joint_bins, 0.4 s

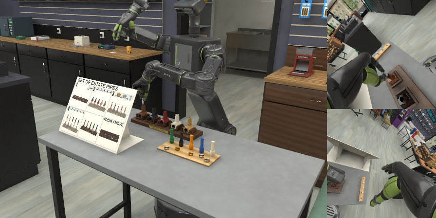R joints 113 35 -60 109 -94 114 -109, 409 -124 448, 0 0 -100, 100 0 0, 96, tips 15 -12 123, 21 106 124, 4 106 125, -13 107 122, -28 104 102. L joints 71 40 -75 115 84 -61 -8, 394 27 136, 0 -2 -100, -17 98 -2, 0, tips 15 -36 124, 16 -56 125, 6 -44 69, -10 -41 60, -21 -40 55. Torso joints 472. Base. Camera 1185 1418 642, -52 -78 -34, -83 55 1

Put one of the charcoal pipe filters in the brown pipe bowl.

128 128 128 128 128 128 128 255 128 128 128 128 128 128 128 128 128 128 128 128 128 128 128 126 128 127 129 126 129 128 0 128 128 128 128 128 128 128 128 128 128 128 128 128 128 128 128 128 128 128
